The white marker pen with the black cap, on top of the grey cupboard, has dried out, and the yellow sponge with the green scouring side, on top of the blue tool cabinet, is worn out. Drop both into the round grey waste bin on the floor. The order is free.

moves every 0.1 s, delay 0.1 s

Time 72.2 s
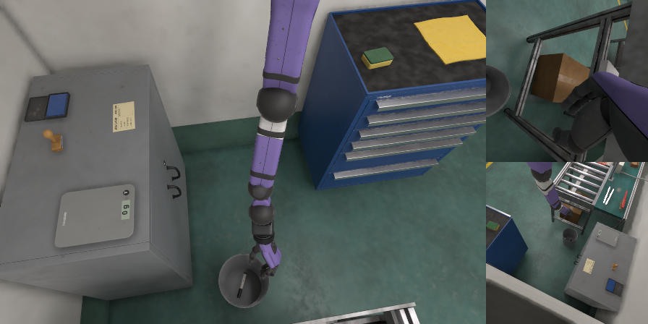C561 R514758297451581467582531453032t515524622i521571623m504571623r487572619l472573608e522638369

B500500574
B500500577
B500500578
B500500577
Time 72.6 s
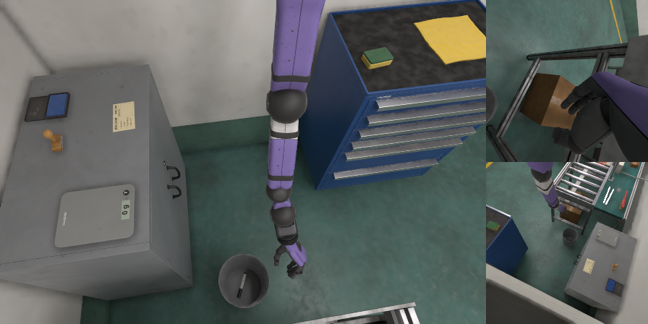C561 R538758296460581457591531474032t515524622i521571623m504571623r487572619l472573608e528638369

B500500574
B500500570
B500500563
B500500554
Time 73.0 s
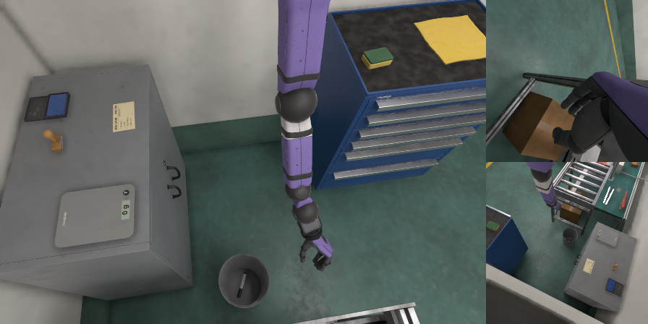C561 R559758301470581449595531495032t515524622i521571623m504571623r487572619l472573608e534638369

B500500545
B500500534
B500500522
B500500510
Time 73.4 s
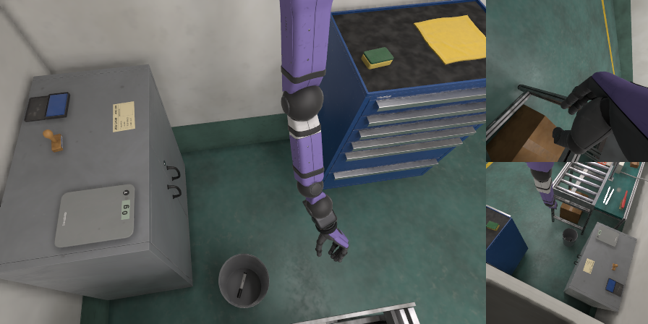C561 R572758306478581445595531508032t515524622i521571623m504571623r487572619l472573608e537638370

hold
hold
hold
hold
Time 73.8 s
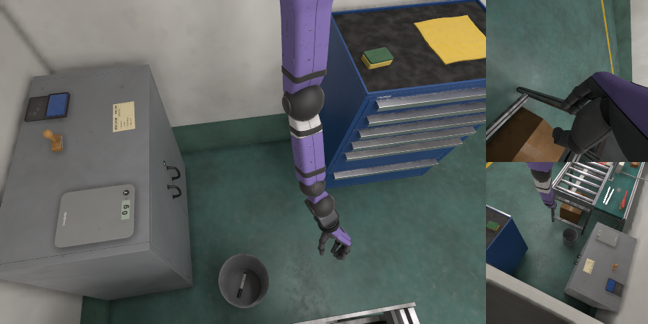C561 R574758307479581445594531510032t515524622i521571623m504571623r487572619l472573608e537638371

R505494508499497499500t500495500i500505500m500506500r500505500l500505499
R510486517499495498500t500486500i500514500m500514500r500513500l501509498
R513478529499492497500t500479500i500521499m500518500r500518501l500518495
R516470531498490496500t501480500i500521498m500521500r500518500l500518494
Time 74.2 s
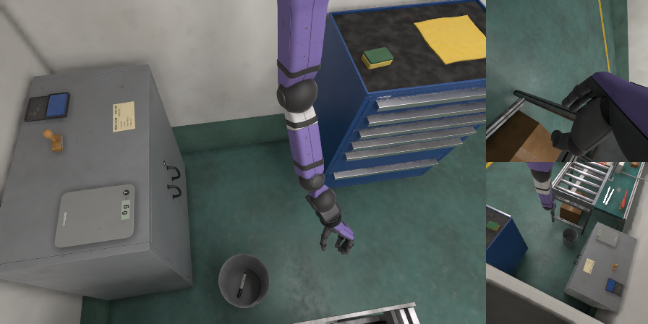C561 R577754312483581443594530514049t515516622i521580623m504580623r487580620l473580607e535640378

R517466535498489495500t500485500m500515500r500513500
R518464537498489495500r500510499l499507497
R518463537499489495500l500502499
R518463537500489496500i500501500l500502499
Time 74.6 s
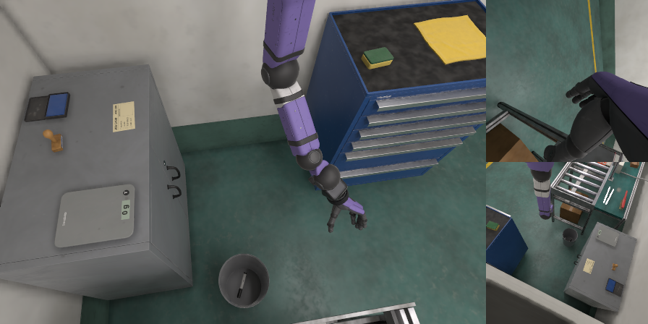C561 R584741324496579439593525527083t515498623i521596621m504597623r487596620l472595602e526641399

R518462535500490496500l500501500
R518461535500490495500l500500501
R516461535501490496500
R515461535501489496500l500501500
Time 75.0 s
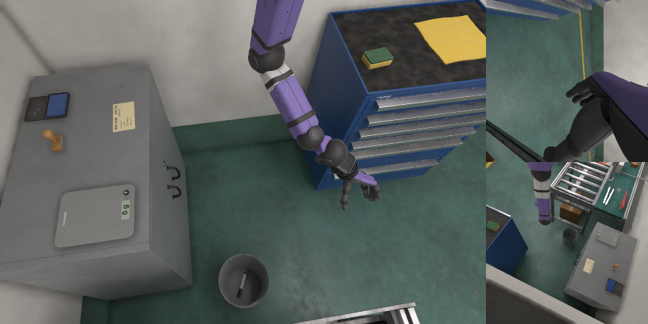C561 R594722342512579440589519542085t515497622i521597621m504598623r487599619l472597601e517639411

R515460535501489496500l500501500
R514460535502490496500
R514460535502490497500
R513461536501490497500
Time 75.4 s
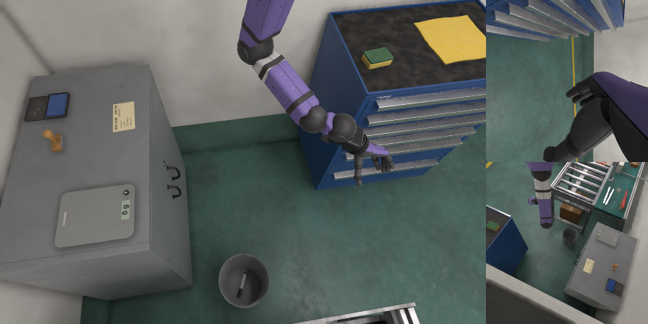C561 R601704357525579444582513556085t515497622i521597621m504598623r487599619l472597601e510637417

R512462537501489497500
R511463539502489497500
R510465540502488497500
R509467543502487497500
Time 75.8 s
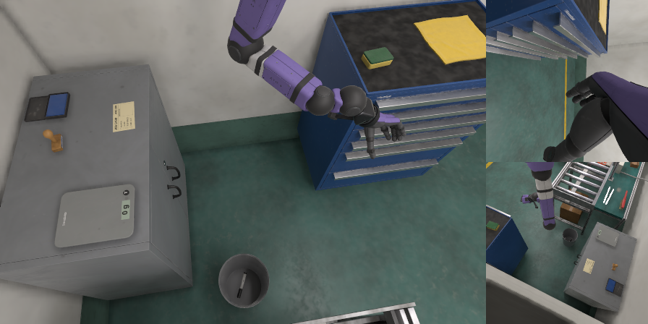C561 R607688373537579450572509568085t515497622i521597621m504598623r487599619l472597601e503635417

R508470545503487497500
R507473547503486498500
R506477549503485498500
R505480550503484498500
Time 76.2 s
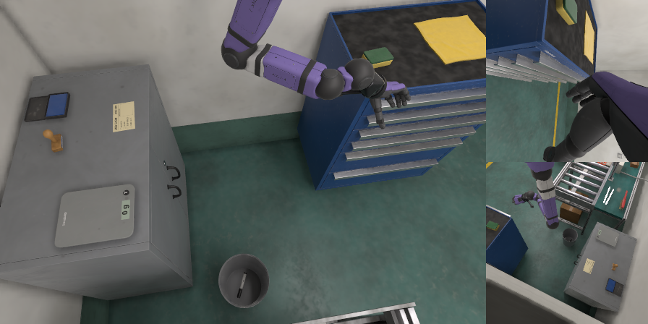C561 R611675393548578461558505582085t515497623i521597621m504598623r487599619l472597601e499635411

R503485552503484499500
R502488553503483499500
R500491555503483499500
R499493555502483500500
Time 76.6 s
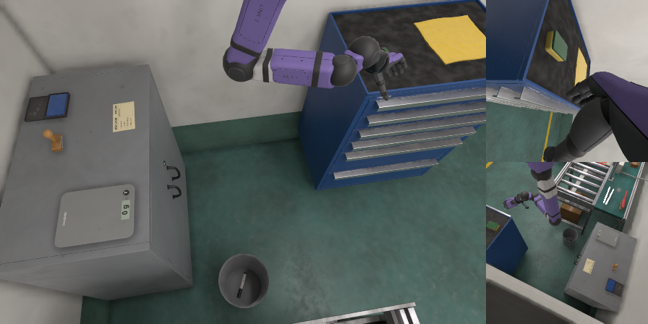C561 R613668416557579477537501593085t515497623i521597621m504598623r487599619l472597601e500637402

R497496555502483500500
R496498554502483500500
R493499554501484500500
R493499552501485500500
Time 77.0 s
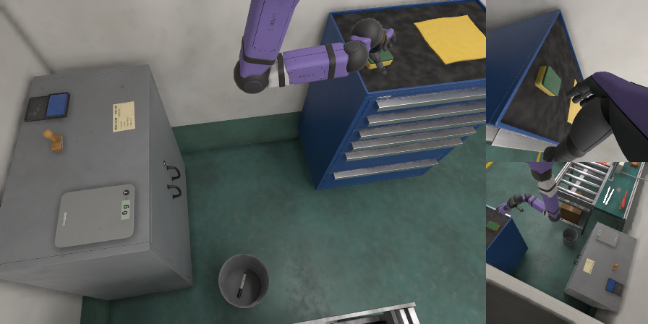C561 R612667439561579493513499599085t515497623i521597621m504598623r487599619l472597601e507639394

R493499546501486500500
R495499538501489500500
R497499528501492500500
R498500519501494500500
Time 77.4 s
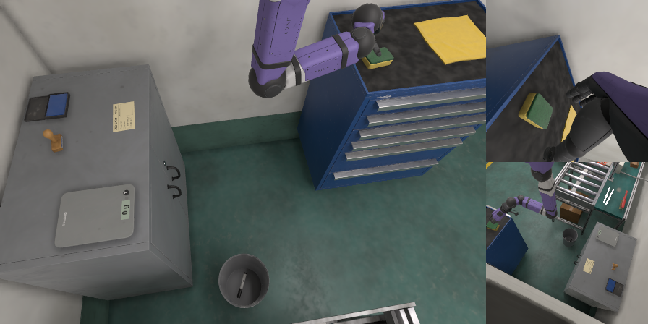C561 R610666457562579503496499600085t515497623i521597621m504598623r487599619l472597601e517641391

R499500509
R500500503
hold
hold
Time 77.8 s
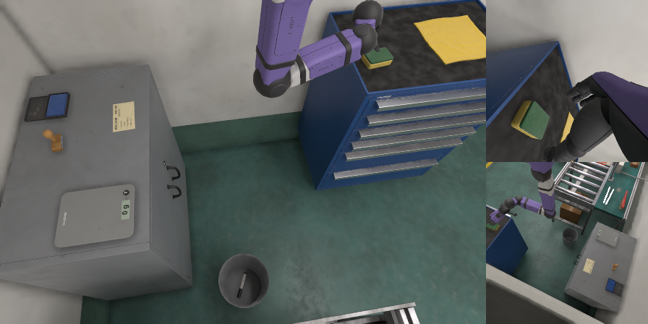C561 R609666462561579507491498600085t515497623i521597621m504598623r487599619l472597601e520641392

R507506503500498501500
R515514507500497501500
R523521510500496500500
R524528511500494500500
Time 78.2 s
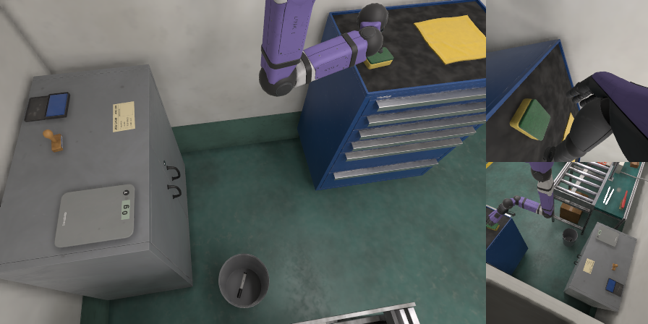C561 R614670464561579509488498599085t515497623i521597621m504598623r487599619l472597601e524641393

R525532510500492500500
R521534508500492500500
R515533505500493500500
R510529504500494500500
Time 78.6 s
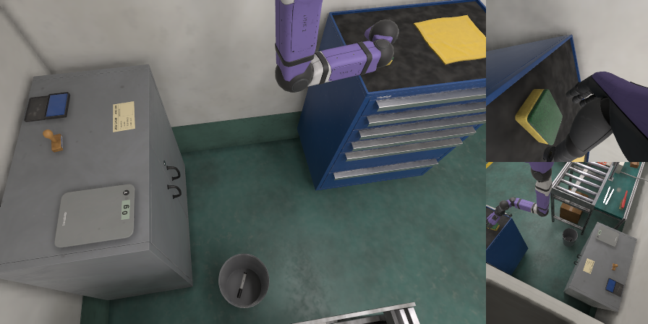C561 R623682467559579514479498598085t515497623i521597621m504598623r487599619l472597601e535641397

R507522502
R504515501500499500500
R501507500
R500502500
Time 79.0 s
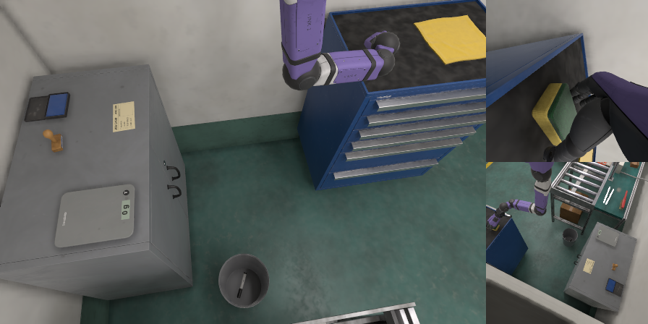C561 R626692468558579518473498596085t515497623i521597621m504598623r487599619l472597601e539641398

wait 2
Rt500506500i500492502m500493500r500491500l500494503
Rt500510500i500489502m500489500r500487500l500491504
Ri500488502m500489500r500488500l500490504
Rt500509499i500489500m500489499r500488500l501490503
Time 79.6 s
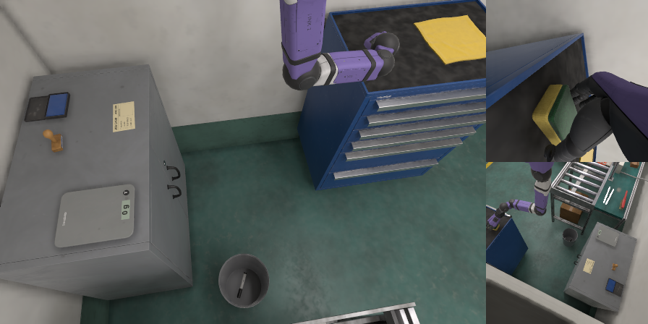C561 R626692468558579518473498596075t515502623i521591622m504592623r487592619l472592603e539641398

Rt500508499i500488500m500488499r500488500l501489503
Rt500507500m500490500r500495500
Rt500508500i500494500m500495500r500495500l500497501
Rt500510500i500496500m500496500l500498500
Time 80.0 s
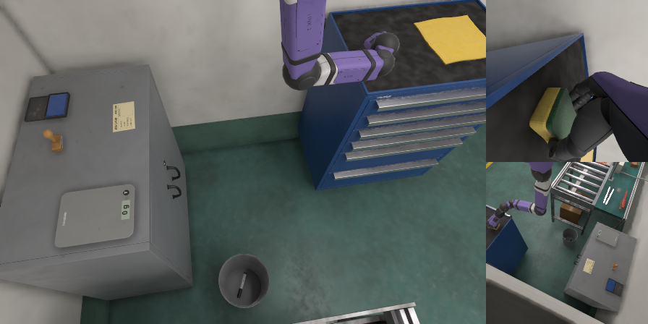C561 R626693468558579518473498596057t515509622i521580623m504581623r487579619l473581607e539641398

Rt501502500i500498500m500498500r500494500l500495501
Rt501508499i499493500m500495499r500494500l500494501
Rt501514498i499489499m500493499r500494500l500495501
Rt501517497i499489499l500497500
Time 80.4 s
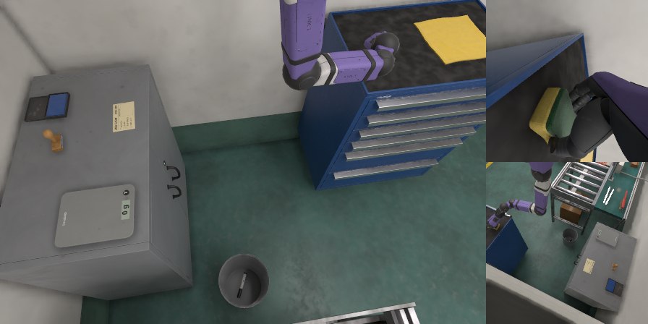C561 R626692468558579518473498596051t515511623i521578623m504578623r487573619l472575608e539641398

Rt501517497i500489499m501493499r500497500l500497500
Ri500490499m501493499r500497500l500497500
Rt501513498i500490499r500497500l500497500
Rt501510498i500492499r500496500l500496500
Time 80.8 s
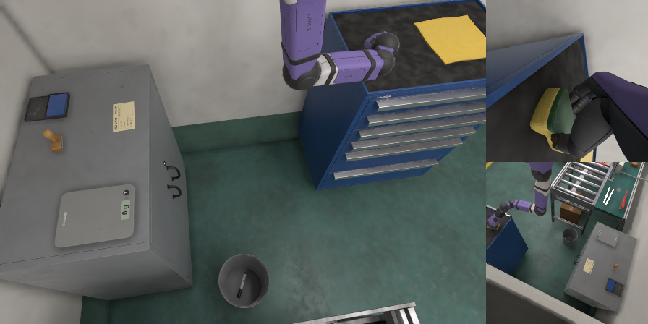C561 R626692468559579518473498596038t515519621i521572623m504572623r487569619l472570608e539641398

Rt501507499i500494499
R499495498t501504500i500495500m500497500r500497500l500497500
R499485495501501500500t500503500i500496500
R498476485501504500500t500503500
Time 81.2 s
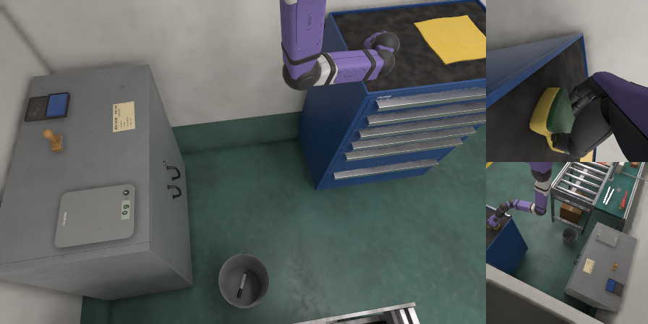C561 R626692468558579518473498596038t515518622i521571623m504570623r488565619l472567608e539641398

R497470473501508500500t500505499m500496499r500498500l500498500
R494470463501511500500
R492472457501512499500t500506499
R490477453500513499500m500497500
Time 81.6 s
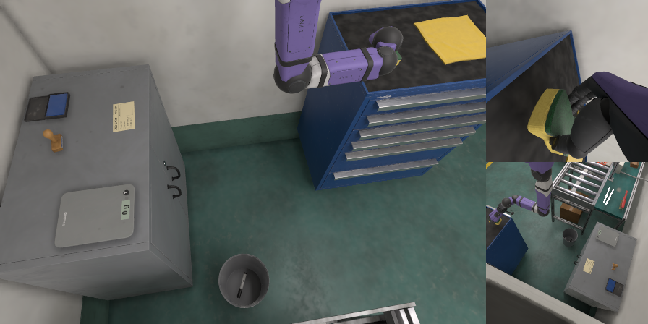C561 R624680458560579513483496599041t515515622i521572623m504570623r488562619l472564608e532641395

R489481451500514500500
R489485450499515500500t500506500
R488488449499515500500
R487492448498515500500
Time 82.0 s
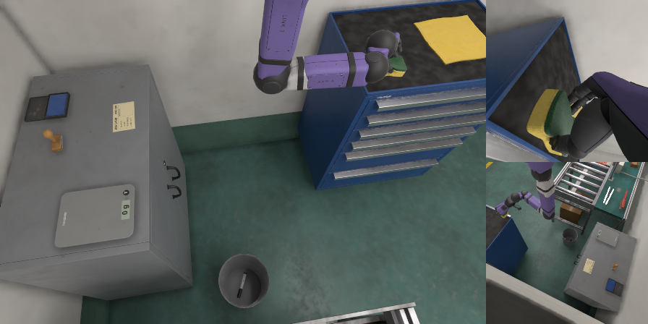C561 R620672439562578503501496600041t515515622i521572623m504570624r488562619l472564608e518641395

R487496448498516500500
R486501448497517501500
R486506448497516501500
R487510449497516501500
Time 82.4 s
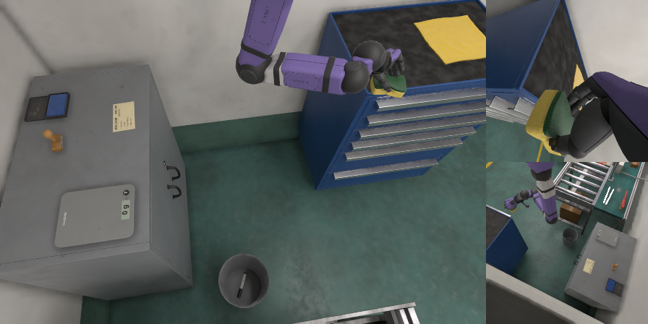C561 R612669414560578485527499596042t515513623i521571623m504569624r488562619l472564608e507639403

R487513450496516502500
R485517451496516503500
R484520451497515503500
R483522453497515502500
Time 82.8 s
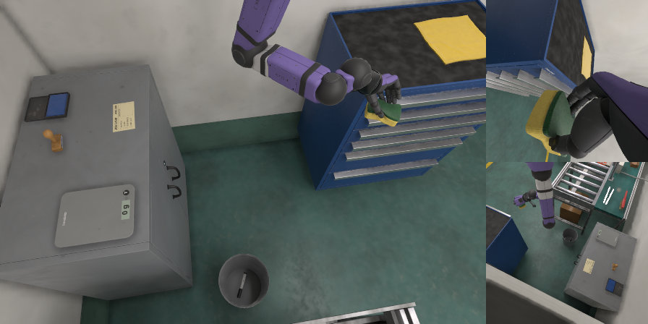C561 R605674393553579468548503588042t515513623i521571623m504569624r488562619l472564608e506636416

R482524453497515502500
R480526456497514503500
R479527456497514503500
R477528459498514503500
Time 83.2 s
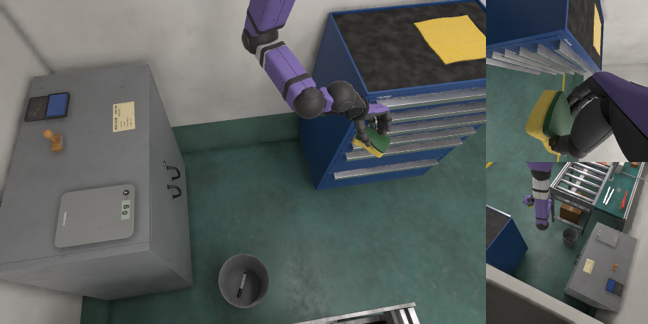C561 R597684373542579456565508576042t515513623i521571623m504569624r488562619l472564608e514635425

R475529461498514503500
R473529461498514503500
R471529464498513503500
R469529464498513503500
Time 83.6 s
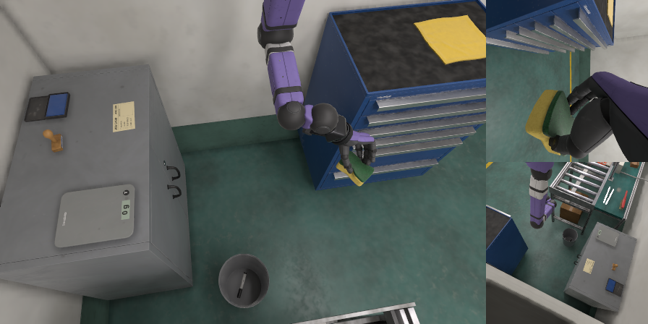C561 R585696357530579447578512561042t515513623i521571623m504569624r488562619l472564608e525635428

R468530466498514504500
R467530468498514504500
R465529471499513504500
R463528471500513503500
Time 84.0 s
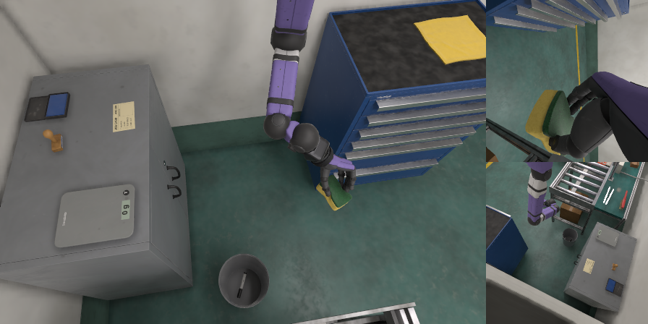C561 R571709343516579441588516545042t515513623i521571623m504569624r488562619l472564608e534636424

R463528471500514503500
R463528473500514504500
R462528474500513504500
R461527473500512503500
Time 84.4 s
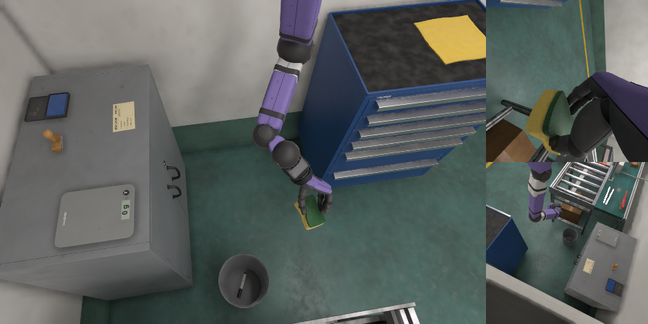C561 R555721331500579439594520527042t515513623i521571623m504569624r488562619l472564608e537638416

R461526474500512503500
R461526474501513503500
R462526474501513503500
R461525473501512503500
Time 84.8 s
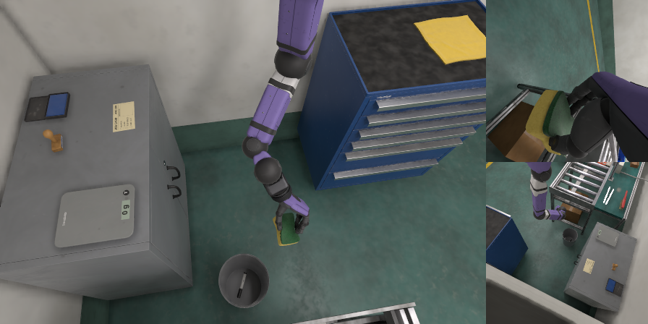C561 R537733320486580441597523509042t515513623i521571623m504569624r488562619l472564608e534641405

R461525473502512503500
R461523472502512503500
R462522473502512503500
R465520477502511502500
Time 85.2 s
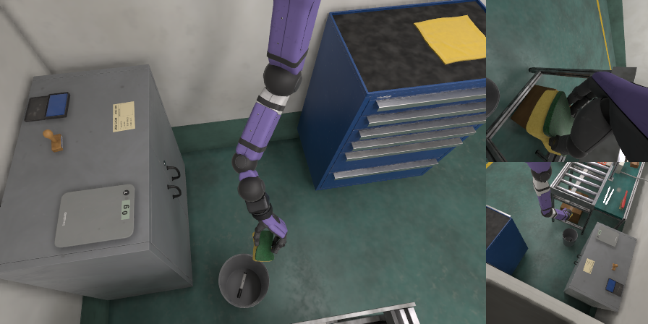C561 R519744309473580446596527492042t515513623i521571623m504569624r488562619l472564608e526641391

R470515480502509502500
R477511484501508502500
R484508489501506501500
R490505495501503500500
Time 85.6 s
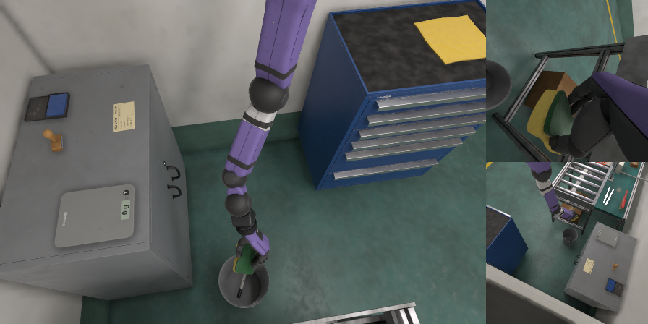C561 R505751301463580453593530479042t515513623i521571623m504569624r488562619l472564608e516639377

R495501498
hold
hold
R500500500
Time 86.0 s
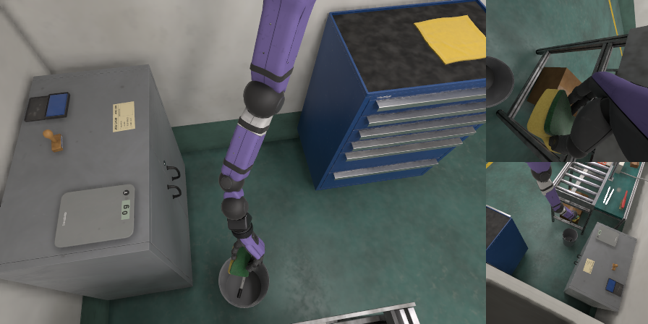C561 R503752300462581455592530477042t515513623i521571623m504569624r488562619l472564608e514638373

R500501500
R500503500e501503500
R500506500e501507501
R500510500e501511502
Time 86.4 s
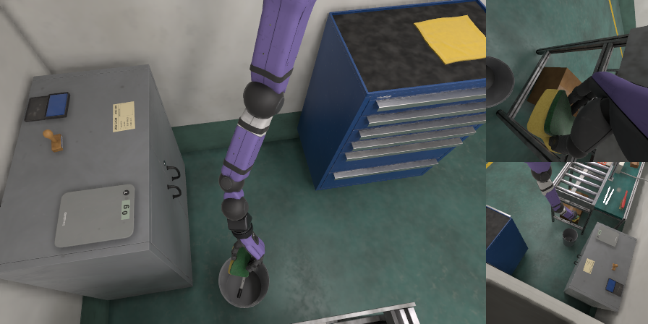C561 R503753299462581455592531477042t515513623i521571623m504569624r488562619l472564608e514638373

R500513500e501514501
R500516500e501516501
R500519500e501519501
R500522499e500521500
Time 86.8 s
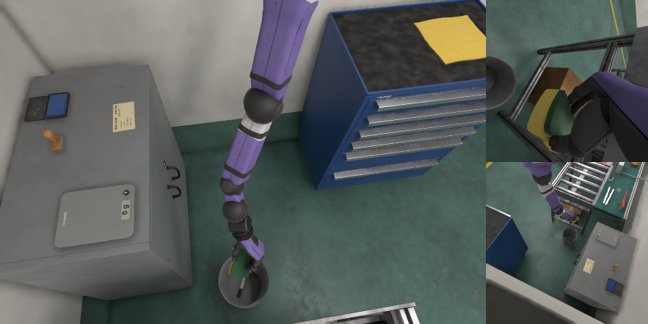C561 R503759300462581455592530477042t515513623i521571623m504569624r488562619l472564608e514644373

R500524500e499521497
R500527500e495518491
R500525500e496519493
R499523499e499520496
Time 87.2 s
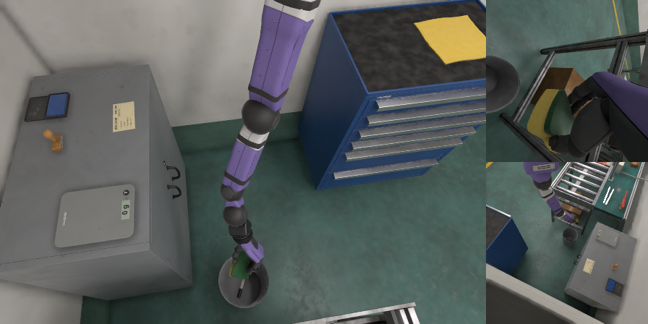C561 R503770300462581455592530477042t515513623i521571623m504569624r488562619l472564608e512653371

R500522501e501522501
R500522500e501522500
R500522500e500521499
R500522500e500521499
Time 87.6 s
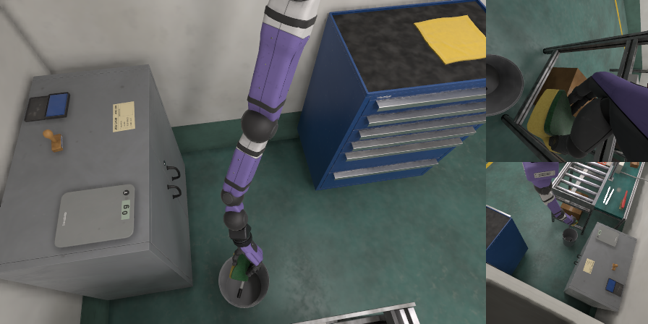C561 R503780300462581455592530477042t515513623i521571623m504569624r488562619l472564608e512662370

R500521500e502522502
R500521500e502522502
R500522500e500521499
R500521500e501521500
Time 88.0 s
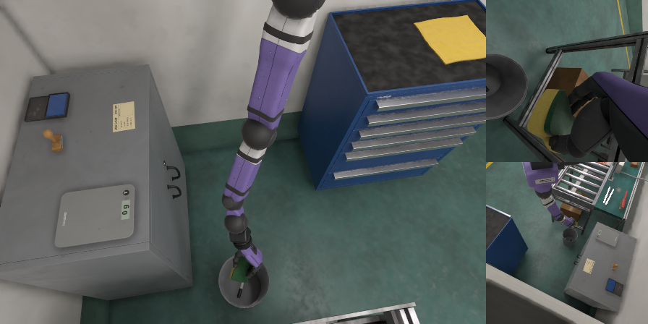C561 R503789300462581455592530477042t515513623i521571623m504569624r488562619l472564608e512671370

R500520500e502521502
R501522501e500521499
R500522500e500521499
R499520499e502522502
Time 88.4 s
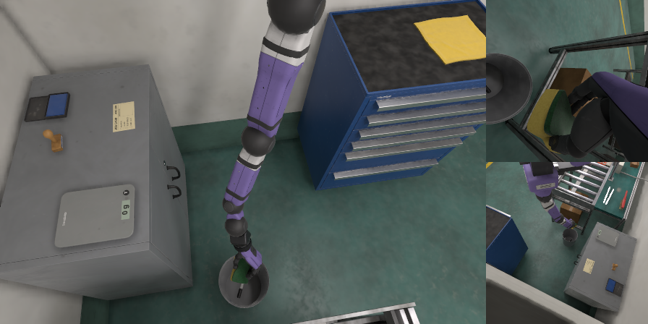C561 R503798300462581455592530477042t515513623i521571623m504569624r488562619l472564608e512680370

R500521500e501522500
R500522500e501521500
R500522499e500521499
R500522500e501522501
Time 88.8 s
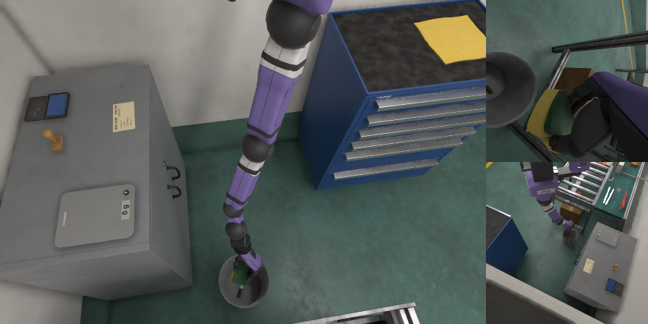C561 R503806299462581455592530477042t515513623i521571623m504569624r488562619l472564608e512690370

R500522501e501522501
R500523500e500521499
R500523500e500521498
R500522499e500521499
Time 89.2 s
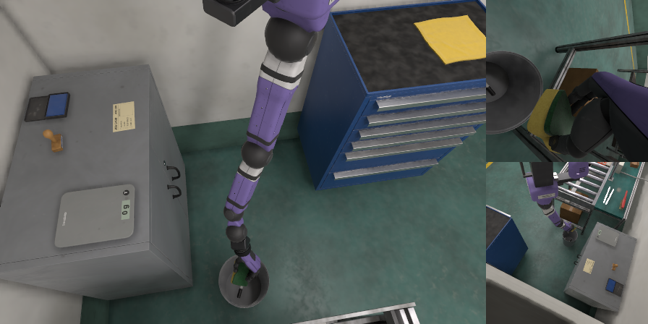C561 R503817300462581455592530477042t515513623i521571623m504569624r488562619l472564608e512699370

R500520500e502522503
R500520500e502522503
R500522500e500521499
R500522500e500521500
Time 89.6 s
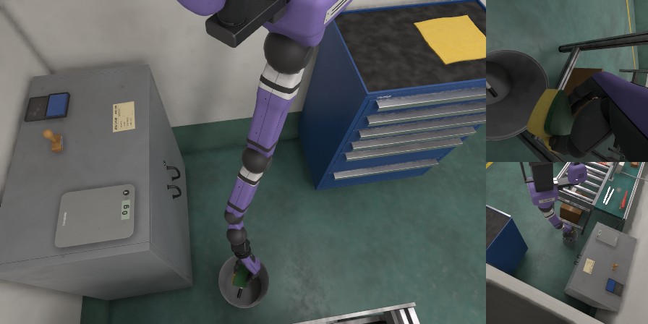C561 R503826300462581455592530477042t515513623i521571623m504569624r488562619l472564608e512709370

R500522500e501521500
R500522501e501521500
R500521500e501522501
R499521499e501522502
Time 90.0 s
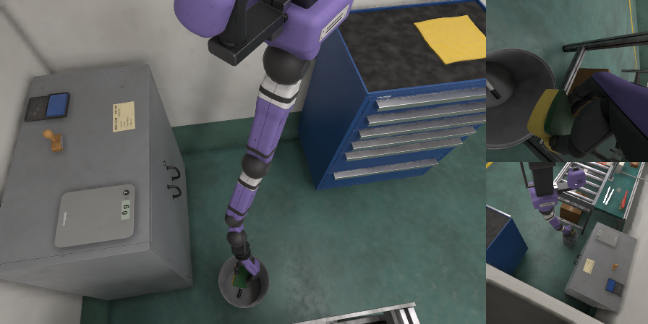C561 R503836300462581455592530477042t515513623i521571623m504569624r488562619l472564608e512718370

R500522500e501523501
R500522500e501523501
R500521500e503523504
R500518500e505525508
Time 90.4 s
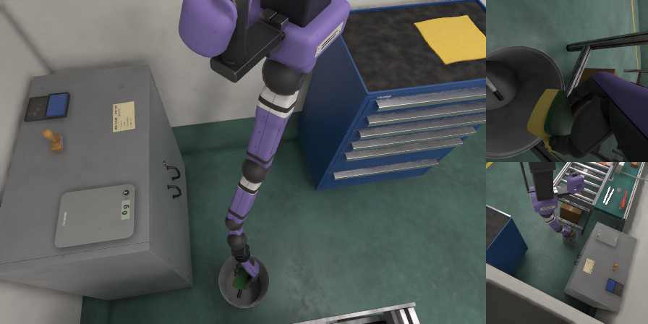C561 R502845299462581455592530477042t515513623i521571623m504569624r488562619l472564608e512728370

R500515501e505522509
R500512500e503515504
R500509500e501508500
R500505499e500504499
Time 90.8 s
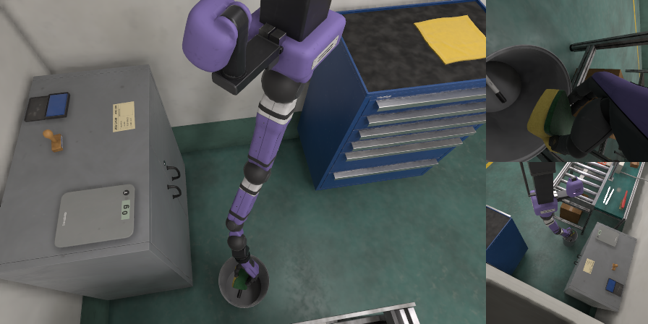C561 R503851300462581455592530477042t515513623i521571623m504569624r488562619l472564608e514737373

Re500501499
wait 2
Rt500507499
Rt500504499i500499500m500501500r500504501l500504500
Rt500497500i500510500m500512500r500517502l499515499
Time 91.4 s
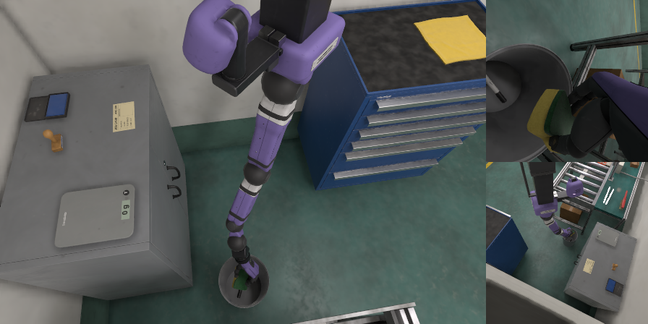C561 R503852299462581455592530477042t515513623i521571623m504569624r488562619l472564608e514738373

Rt500490500i500519499m500520500r500524501l497524497
Rt500489499i500518498m500520499r500526499l500519497
Rt500491498i500514498m500515498l502513497
Rt500497499i500505499m500506499l502508497
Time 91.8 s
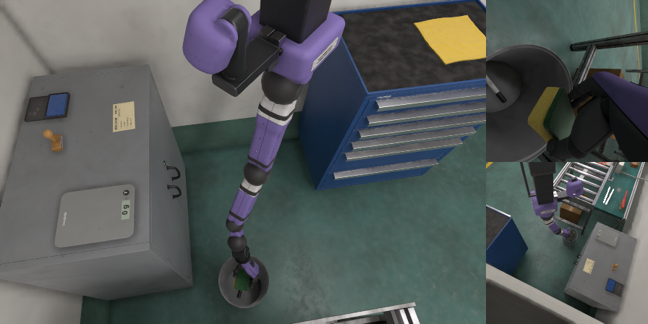C561 R503852300462581455592530477068t515505623i521588623m504587624r487585621l470585606e514738373

Rr500503499
hold
hold
hold
